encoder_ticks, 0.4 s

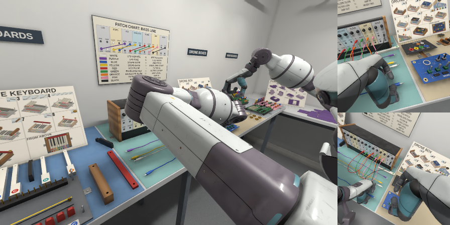R joints 150 79 -86 112 99 -88 35, 625 -400 237, -22 16 -96, 98 7 -21, 8, tips 24 38 133, 26 78 135, 9 54 92. L joints 138 5 -102 109 58 -75 127, 629 -294 17, 0 -34 -94, -99 -12 5, 8, tips 24 -38 133, 26 -79 136, 9 -55 93. Torso joints 280. Base. Camera 226 441 450, 70 -62 -36, -64 -76 7
3750,2943,1071,3319,3172,1050,2452,8,24,38,133,26,78,135,9,54,92,3616,2100,890,3291,2702,1191,3492,8,24,-38,133,26,-79,136,9,-55,93,280,0,0,2048

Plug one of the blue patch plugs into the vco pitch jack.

3750,2943,1071,3319,3172,1051,2451,8,24,38,133,26,78,135,9,54,92,3597,2093,879,3285,2678,1192,3502,8,24,-38,133,26,-79,136,9,-55,92,280,0,0,2048
